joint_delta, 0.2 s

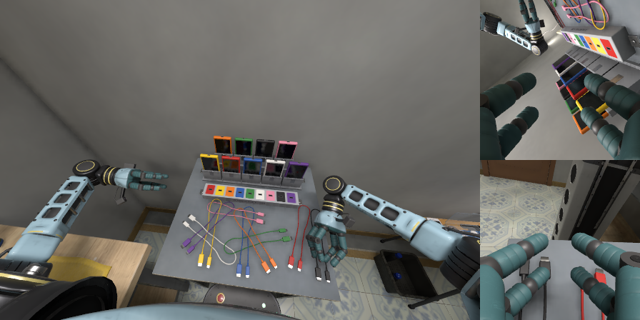R joints 47 48 -76 83 116 -114 -53, 264 -225 71, -90 23 -37, 15 96 24, 20, tips 19 -18 131, 19 18 131, -19 18 131, -19 -18 131. L joints -2 50 8 80 127 -96 -131, 408 323 155, 11 -97 -21, 58 23 -78, 42, tips 19 29 131, 19 -29 131, -19 -29 131, -19 29 131. Torso joints 742. Base. Camera 131 11 620, 66 8 -75, 13 -99 0

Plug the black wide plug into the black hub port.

R557436375449479500563501t500500500i500500500m500500500r500500500 L499500501501501500500501t500500500i500500500m500500500r500500500 B500500500
